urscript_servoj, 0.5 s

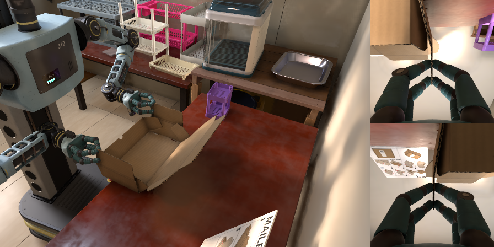R joints 6 45 -88 131 -83 -96 2, 326 -141 730, 99 -15 1, 15 99 -3, 0, tips 19 -3 130, 19 9 130, -19 8 130, -19 -4 130. L joints 15 69 -86 136 -76 -73 21, 374 180 732, 99 -15 -1, 15 99 3, 0, tips 19 5 130, 19 -7 130, -19 -7 130, -19 5 130. Torso joints 501. Base. Camera 796 -640 1352, -25 75 -61, 94 34 2
servoj([0.1002, 0.7840, -1.5306, 2.2847, -1.4426, -1.6832, 0.0402]) # right
rq_move(255) # right
set_thumb([0.019, -0.003, 0.130]) # right
set_index([0.019, 0.009, 0.130]) # right
set_middle([-0.019, 0.008, 0.130]) # right
set_ring([-0.019, -0.004, 0.130]) # right
servoj([0.2549, 1.2034, -1.5013, 2.3734, -1.3349, -1.2804, 0.3593]) # left
rq_move(255) # left
set_thumb([0.019, 0.005, 0.130]) # left
set_index([0.019, -0.007, 0.130]) # left
set_middle([-0.019, -0.007, 0.130]) # left
set_ring([-0.019, 0.005, 0.130]) # left
set_torso([0.501])
set_base([0.000, 0.000, 0.0000])

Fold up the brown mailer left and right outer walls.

servoj([0.1136, 0.6589, -1.5281, 2.2254, -1.4335, -1.6849, -0.3075]) # right
set_thumb([0.019, 0.024, 0.110]) # right
set_index([0.019, -0.032, 0.095]) # right
set_middle([-0.019, -0.032, 0.096]) # right
set_ring([-0.019, 0.035, 0.095]) # right
servoj([0.2480, 1.0822, -1.5139, 2.3556, -1.3325, -1.3141, -0.0211]) # left
set_thumb([0.018, -0.022, 0.111]) # left
set_index([0.019, 0.032, 0.096]) # left
set_middle([-0.019, 0.033, 0.095]) # left
set_ring([-0.019, -0.034, 0.096]) # left
set_base([0.000, 0.000, 0.0001])
